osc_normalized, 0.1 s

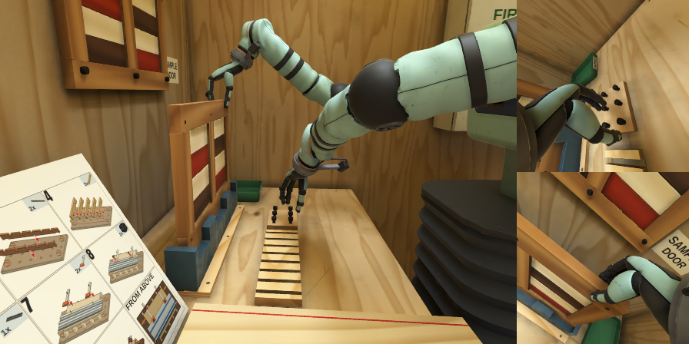R 630 -277 324, 0 15 -99, 100 -1 0, 15, tips 12 27 106, 19 55 107, 3 55 107. L 436 -213 69, 13 7 -99, -47 88 0, 50, tips 13 -8 104, 18 -71 106, 4 -71 105. Base. Camera 451 593 353, 9 -97 -24, -100 -9 -1

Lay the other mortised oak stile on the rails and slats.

[0.000, 0.000, 0.000, 0.000, 0.000, 0.000, 0.60, -0.007, -0.010, 0.001, 0.000, 0.012, 0.000, 0.000, 0.012, 0.000, 0.000, 0.000, 0.000, 0.000, 0.000, 0.000, 0.31, 0.000, -0.014, 0.000, 0.000, 0.007, 0.000, 0.000, 0.013, 0.000, 0.000, 0.000, 0.000]
